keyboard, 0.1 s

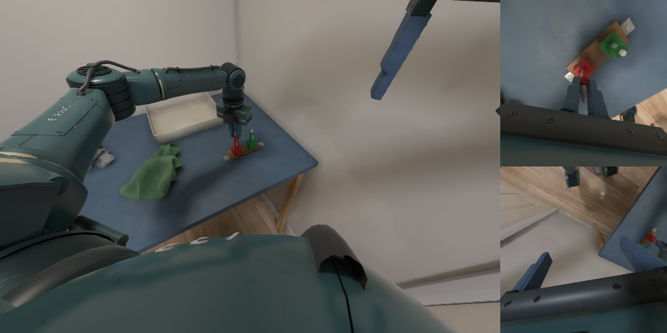R 202 95 176, 0 100 0, -94 0 34, 110. L -54 432 517, -1 100 0, 90 1 -44, 13. Base. Head 20 50. Camera 535, 0 77 64, 100 0 0

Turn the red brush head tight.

L> x6
